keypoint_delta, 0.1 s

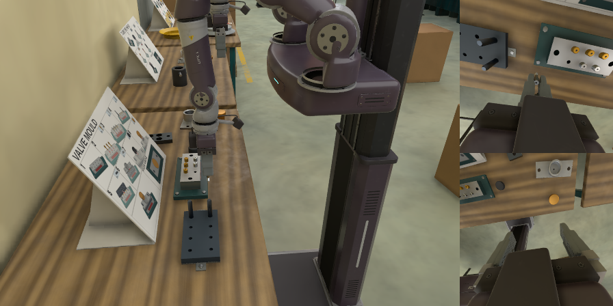R -39 342 1276, 0 100 0, -8 0 100, 94. L -71 563 859, 0 100 -1, -7 1 100, 12. Base. Camera 658, -1 51 86, 100 2 0

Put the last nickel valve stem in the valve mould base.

R500500500 L474501542500499491498500514 B500500500
